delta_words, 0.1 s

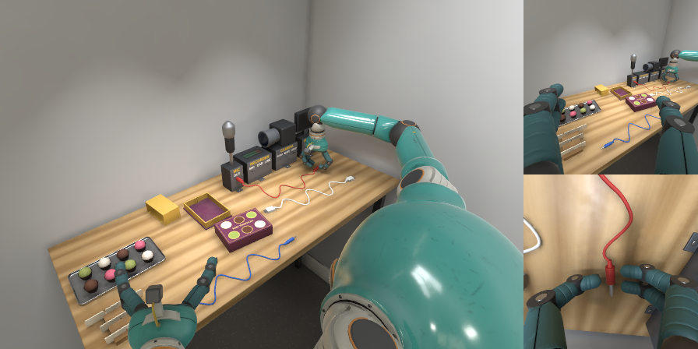R 206 653 1095, 5 99 9, -82 -1 57, 24, tips 0 -21 129, 12 20 130, -12 20 130. L -168 412 363, -21 7 98, 98 8 20, 126, tips 0 75 145, 12 -74 147, -12 -74 147. Base. Camera 669, -1 53 85, 100 2 0

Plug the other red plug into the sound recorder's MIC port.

R left 1 down 4 near 3 tipaway 0 open 1t500499501i500500500m500500500 L right 0 B500500500
